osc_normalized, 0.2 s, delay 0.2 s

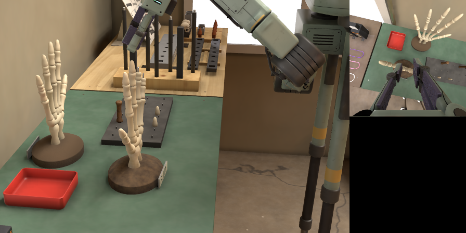R 641 294 1166, 46 6 -89, 23 -97 5, 27. Base. Camera 386 1456 1491, 12 -91 -40, -99 -14 1

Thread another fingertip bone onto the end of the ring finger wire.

[-0.005, -0.246, -0.150, 0.013, 0.005, 0.202, 0.54, 0.000, 0.000, 0.000]
